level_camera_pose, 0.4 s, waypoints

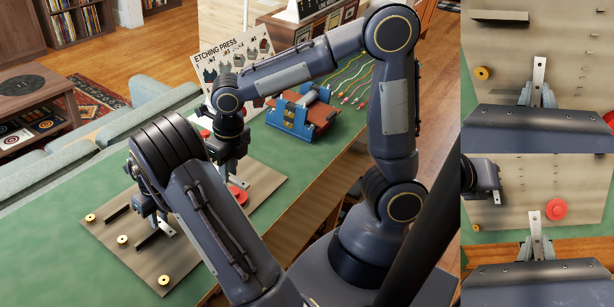R 1 594 643, 1 100 0, 63 0 78, 19. L -181 751 626, 0 100 0, 68 1 73, 20. Base. Camera 773, 1 64 77, 100 -1 0
R500648411501600500563500578019 L455688406500600500568501573020 B500500500

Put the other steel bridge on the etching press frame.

R501648416501600500563500578000 L454683406500600500568501573000
